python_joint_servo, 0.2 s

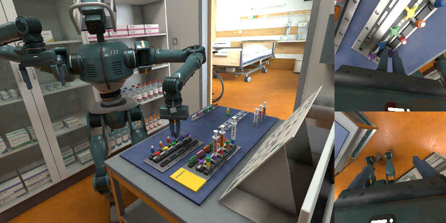R joints 130 52 -103 116 -60 97 -118, 361 -208 312, 0 0 -100, 0 -100 0, 110. L joints 93 49 -106 93 -89 76 -165, 492 264 70, 0 0 -100, -49 -87 0, 12. Torso joints 388. Base. Camera 1207 87 465, -91 19 -37, 23 97 -7
right.servo_j([2.275, 0.915, -1.795, 2.020, -1.043, 1.697, -2.051])
right.gripper.move(0.110)
left.servo_j([1.627, 0.859, -1.856, 1.628, -1.545, 1.324, -2.888])
left.gripper.move(0.012)
torso.move(0.388)
base.move(0.000, 0.000, 0.000)

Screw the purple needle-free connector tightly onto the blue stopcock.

left.servo_j([1.629, 0.863, -1.858, 1.637, -1.552, 1.323, -2.885])
left.gripper.move(0.010)
